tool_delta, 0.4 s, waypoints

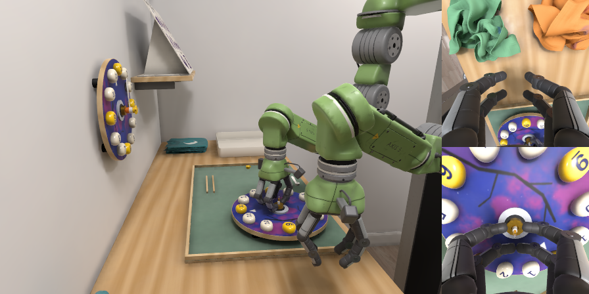R 144 419 781, 0 100 0, -68 0 -73, 20, tips 18 -18 131, 18 18 131, -18 9 127, -18 -7 127. L 185 341 456, 0 100 0, -99 0 12, 29, tips 19 23 147, 18 -23 146, -18 -23 146, -18 22 146. Base. Camera 463, -1 29 96, 100 2 0

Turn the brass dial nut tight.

R504486501500500593485t500506497i500488494m500499499r500501499 L500500500500500500499t500499500i500500500m500500500r500500500 B500500500
